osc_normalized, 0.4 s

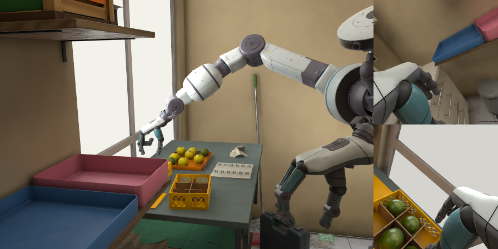R 886 -530 130, 3 1 -100, 100 -6 3, 32, tips 21 22 153, 22 94 155, 9 54 93. L 536 489 273, 21 3 -98, -97 -13 -21, 59, tips 21 -18 154, 34 -97 155, 9 -98 155. Base. Camera 788 1089 574, -5 -98 -19, -100 5 -2

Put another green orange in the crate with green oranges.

[-0.157, -0.222, -0.022, -0.002, -0.004, -0.374, 0.45, 0.000, 0.000, 0.000, 0.000, 0.000, 0.000, 0.000, 0.000, 0.000, 0.000, 0.000, 0.000, 0.000, 0.000, 0.000, -0.01, 0.000, 0.000, 0.000, 0.000, 0.000, 0.000, 0.000, 0.000, 0.000, 0.000, 0.000, 0.000]
